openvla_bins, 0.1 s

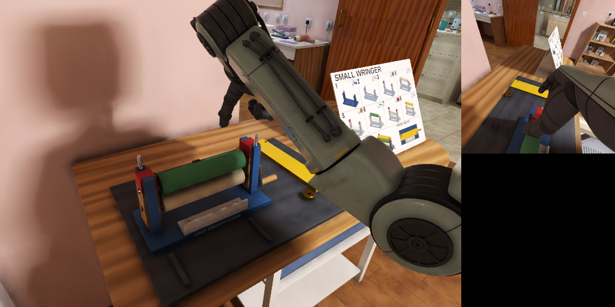R 31 -84 635, -26 59 76, 85 -24 47, 55, tips 19 5 149, 20 106 150, 8 53 90, -13 49 80. Base. Camera 474, 2 -86 -51

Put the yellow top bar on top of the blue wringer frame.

141 125 141 121 130 124 121 128 128 128 128 128 128 128 128 128 128 128 128 128 128 128
